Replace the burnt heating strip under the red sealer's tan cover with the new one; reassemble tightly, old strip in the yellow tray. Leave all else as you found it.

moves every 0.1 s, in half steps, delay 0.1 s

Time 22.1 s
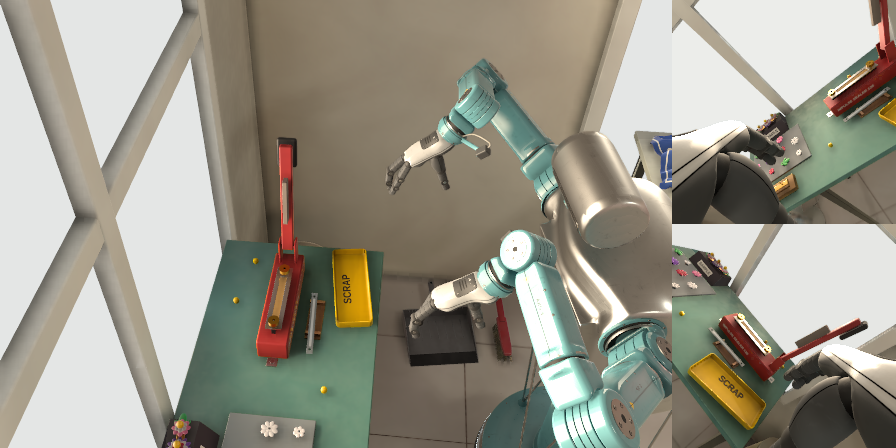C545 R545760543500600500400500492096t515488623i521606624m504606625e586739612 L551758449500600500600500508096t515512623i521394624m504394625e592730382

hold
R500496500 L502496501
R502484501e491500497 L502484501e490502503
R504470499e488494493 L504470501e487496506
R504458499499500502500e488484491 L504458501499500502500e491488507
R502452501e491478490 L503452499e493480508
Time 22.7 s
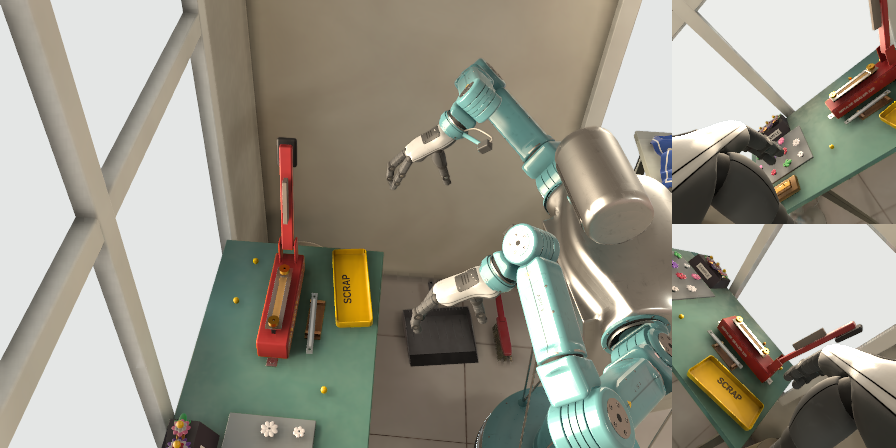C545 R546755543500600500400500492096t515488623i521606624m504606625e585739611 L551754449500600500600500508096t515512623i521394624m504394625e591730383

R500452500e495472490 L501452498e497474508
R500454500e499466491 L500454500e502470507
R502456501e501466492 L499456502e502470507
R500458500e500468494 L500458500e502470507
R498456499e501464492 L500454500e504468506
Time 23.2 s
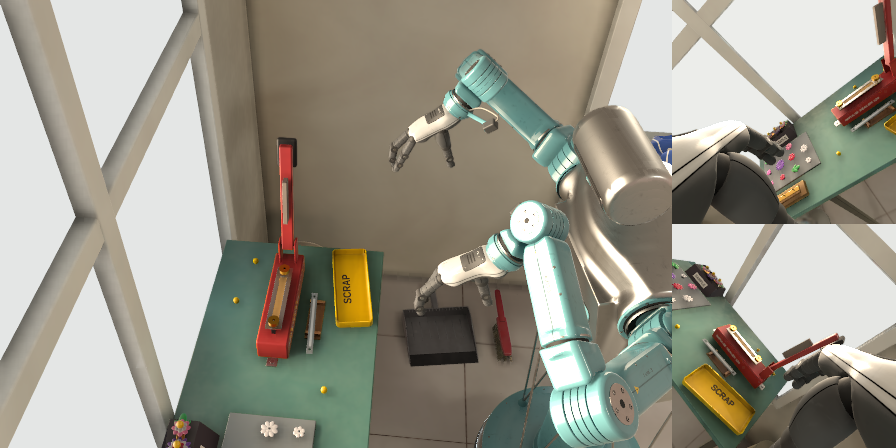C545 R546742544499600499400499492096t515488623i521606624m504606625e584731609 L551741449499600500600501508096t515512623i521394624m504394625e591723385

R500458500e503466492 L500458500e504468506
R500460500e502468494 L500460500e502472505
R498458499e501466492 L498460499e502470505
R498454499e501464492 L498456499e504466508
R500458500e501466492 L498458499e502470507
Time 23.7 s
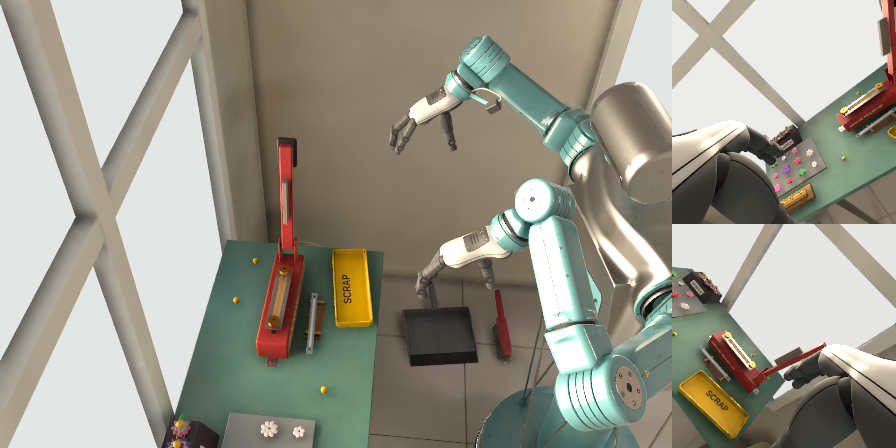C545 R546731543499600499400499492096t515488623i521606624m504606625e584722607 L551730449499600500600501508096t515512623i521394624m504394625e591715386

R497460501e499470491 L497458501e499472508
R497462501e499472491 L497462501501500498500e499474508
R498472499501500498500e498478493 L498472499e498482506
R498486499e495492492 L498486499e494500504
Re494504494 Le494506506
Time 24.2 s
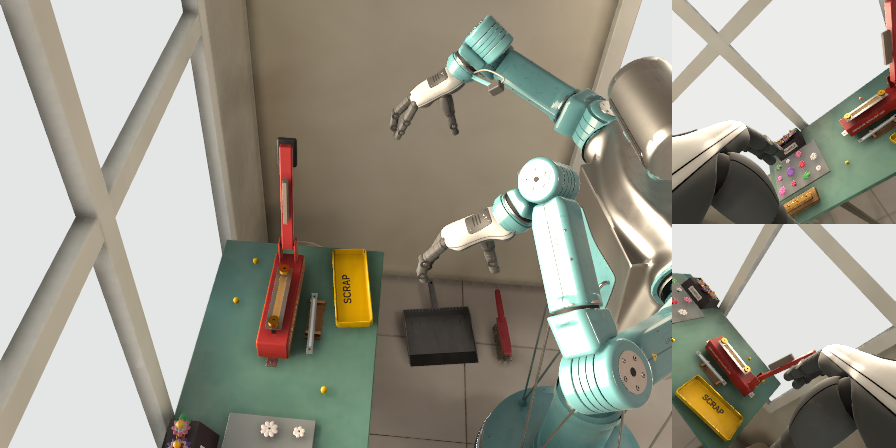C545 R545722543500600500400500492096t515488623i521606624m504606625e584715605 L551721449500600500600500508096t515512623i521394624m504394625e591708388

hold
R498498499
hold
L500498500
hold
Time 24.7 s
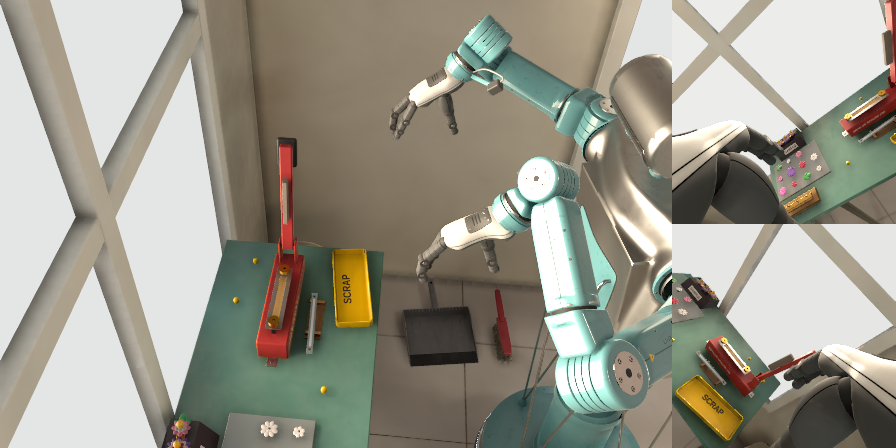C545 R545722543500600500400500492096t515488623i521606624m504606625e583715604 L551721449500600500600500508096t515512623i521394624m504394625e591709389

B506503497
B517507492
B530512486
B541516481
B549519478
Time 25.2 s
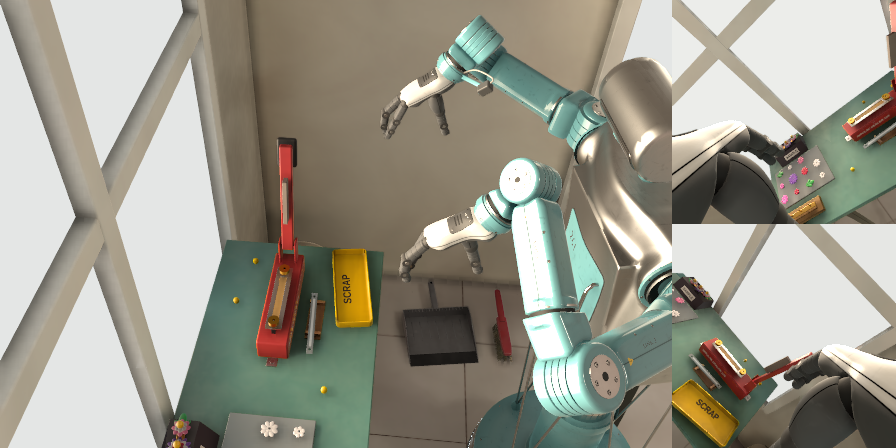C545 R538722543500600500400500495096t515488623i521606624m504606625e580715602 L541720448500600500600500505096t515512623i521394624m504394625e582709387

B555522475
B558523473
B558523473
B556522474
B551520476
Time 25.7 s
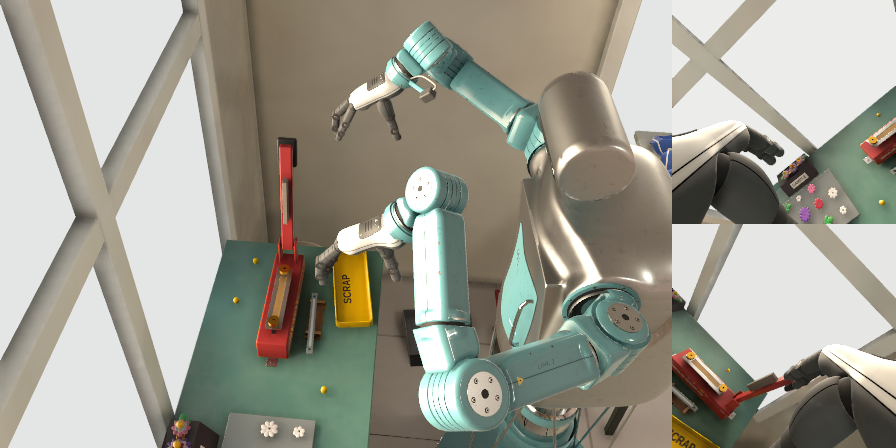C545 R513722540500600500400500504096t515488623i521606624m504606625e561715596 L507721445500600500600500496096t515512623i521394624m504394625e543709382

B543517480
B533513485
B522508490
B510504495
hold
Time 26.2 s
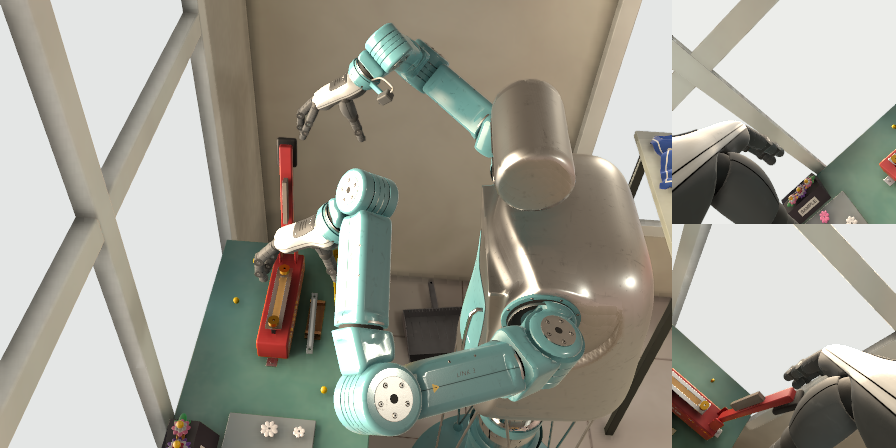C545 R498722540500600500401500511096t515488623i521606624m504606625e547715593 L485721446500600500599500490096t515512623i521394624m504394625e515709380

hold
hold
hold
hold
hold
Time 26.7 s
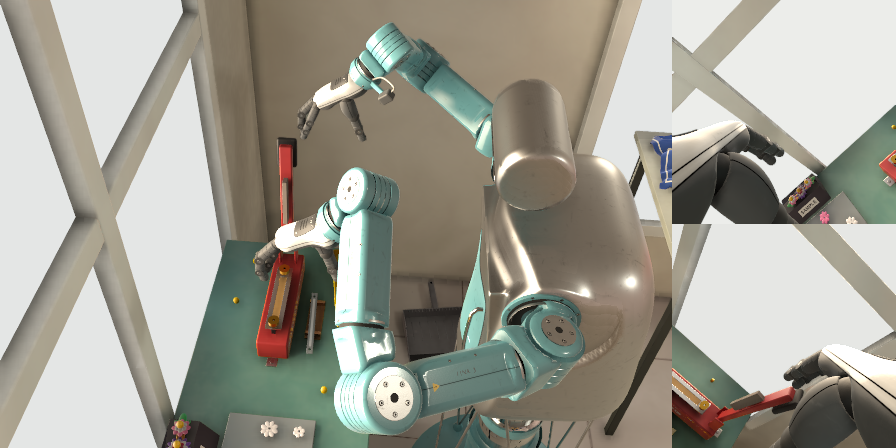C545 R498722540500600500401500511096t515488623i521606624m504606625e547715593 L486721446500600500599500489096t515512623i521394624m504394625e514709380

hold
hold
hold
Li499500500m500504500
Li498500500m500524497
Li496500500m501551480
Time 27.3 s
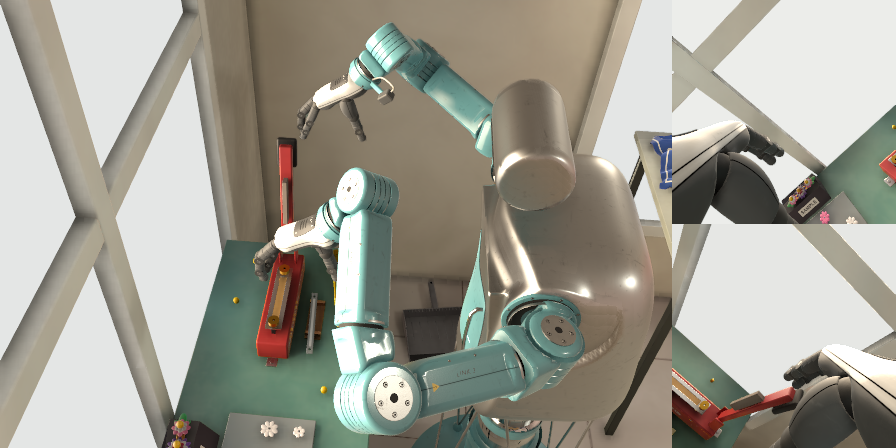C545 R498722540500600500401500511096t515488623i521606624m504606625e547715593 L486721446500600500599500489096t515512623i521394624m504394625e514709380

Li495500500m502556456
Lm502537456
Lm501514471
hold
Lm500501494
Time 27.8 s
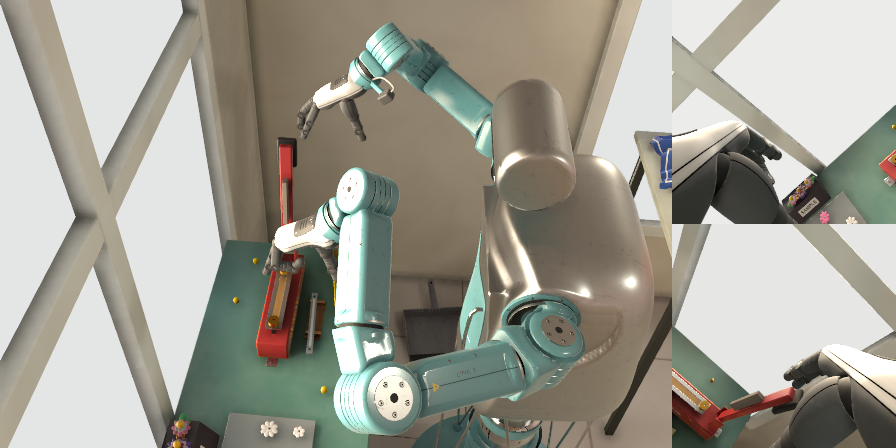C545 R498722540500600500401500511096t515488623i521606624m504606625e547715593 L486721446500600500599500489072t515512623i516396624m506455583e514709380

hold
Ri499500500m500496500
Ri497500500m500476497
Ri496500500m501449480
Ri495500500m502444456
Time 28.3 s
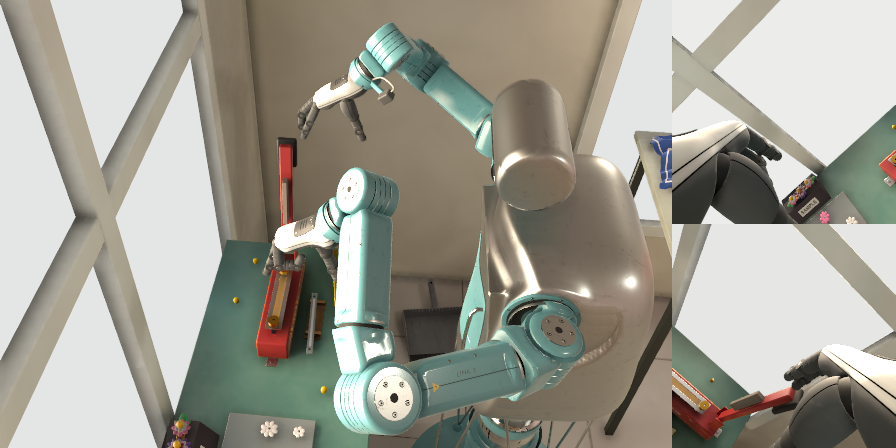C545 R498722540500600500401500511096t515488623i520606624m504600625e547715593 L486721446500600500599500489071t515512623i515396624m506456574e514709380

Rm502463456
Rm501485471
hold
Rm500499494
hold
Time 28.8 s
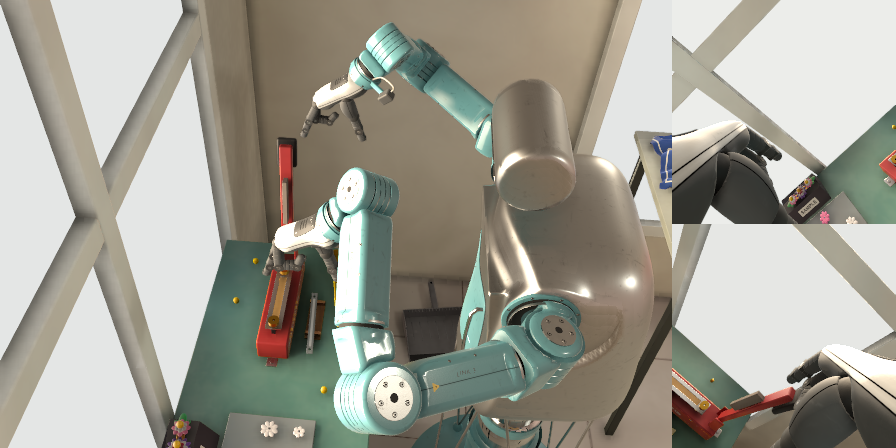C545 R498722540500600500401500511072t515488623i515605624m506544579e547715593 L486721446500600500599500489071t515512623i515396624m506456574e514709380

hold
hold
hold
hold
R493494485t500502501i500492502e493486491 L499514508500506500500t500498501i500503501e504500495
R484492469t500507502i500490502e487472483 L498530516500512500500t500493501i500509501e506500489
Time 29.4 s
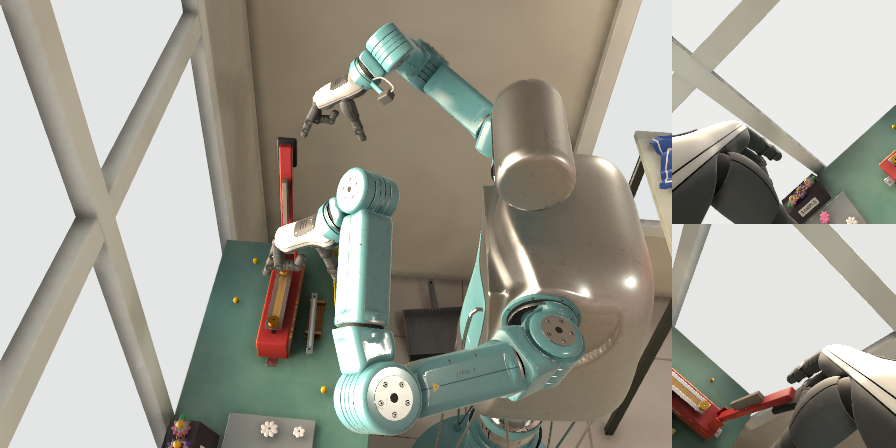C545 R498722540500600500401500511072t515488623i515605624m506544574e547715593 L486721447500600500599500489071t515512623i515396624m506456574e514709380

R474500444t500512501i500491501e480460474 L497558525500518500500t500488501i500513501e511500483
R468518431t500512501i500495500e477458468 L497580531500522500500t500487501e500520487
R471550440t500510500i500496500e478488477 L497594537500524500500t500496502i500498500e493540495
R479582463t500502501i500496500e482524491 L496598539502524501500t500484501i500510501m500500498
R492602482t501510502i501483501m500500498e493546508 L496598541502524501500t500505498i500500499m500501500e496532499
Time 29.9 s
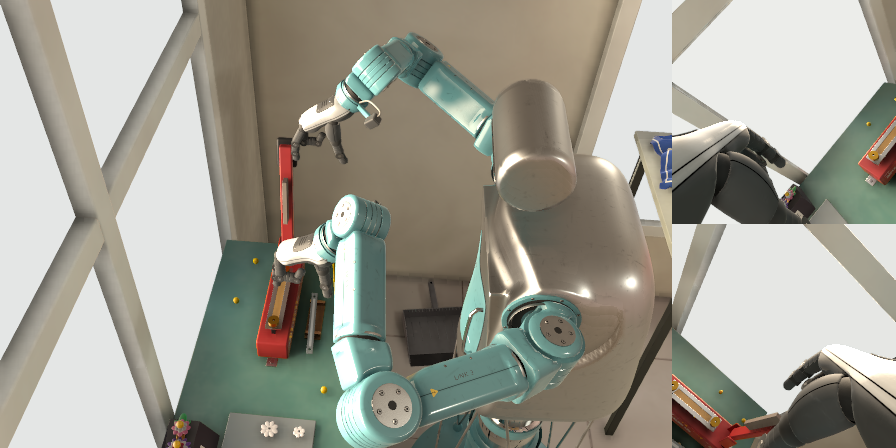C545 R491728526500600500401500511051t515502627i515593625m506544574e542708586 L485739454500600499596500472054t515500626i515406627m506456574e514713378

R498604495t500493498i500498500m501500500 L498598542500524500500t500499498i500500498e487566512
R501604498t500497498m500500501 L498598540500524500500t500506498i500495497m500500501e486582516
R500606500t500494498i499507499m500500501 L496602539501524498500t500500499i500496498e490576516
R500604500t500499499 L495598538502524501500t500492500i500508500
R502604501t500502500i500499500 L498596540502524501500t501476499i501523499m500500497
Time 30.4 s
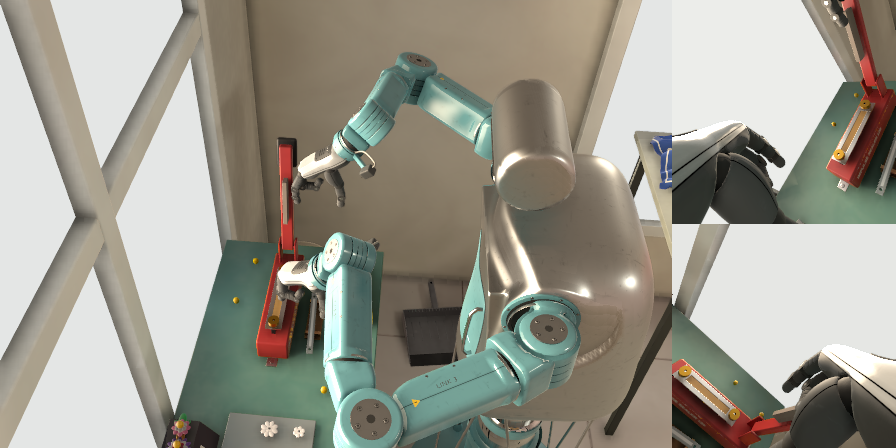C545 R491755525500600500401500511053t515499625i515590625m506544574e542721589 L484765465500600500587499451051t515499625i515409625m506457574e512729380

R502606501t500516501i501484500m500500498 L499596538500524500500t500499500i499500500m500500501
R500604500t500501500i500501500m500499500 L497590537500522500500t500506500i500493500m500500501
R500602500t500503500i500498500m500499500 L497572526502516501500
R500596500t500495499i500509500m500500501 L498550516502512501500
R500576500 L500526506
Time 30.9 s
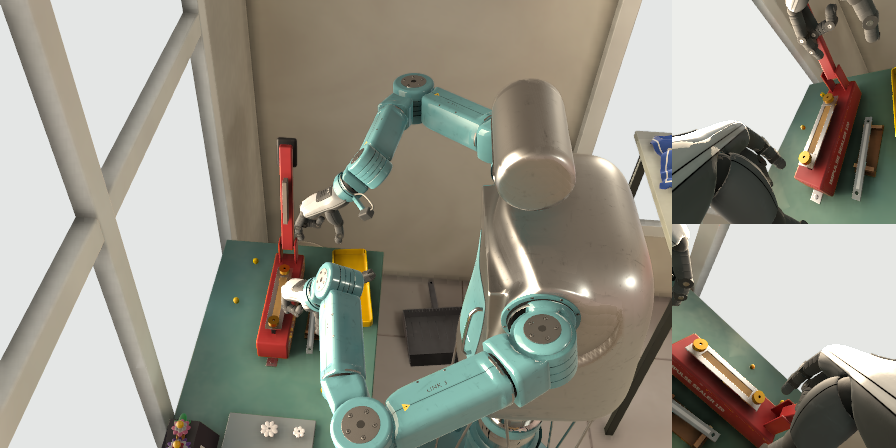C545 R491782525500600500401500511045t515505625i515586626m506543574e544735590 L484787474500600500577500436047t515496625i515410626m506456575e511742385

R500552500i500504500
R500526500
R500508500
hold
hold
R485506499 L486508510e494496511
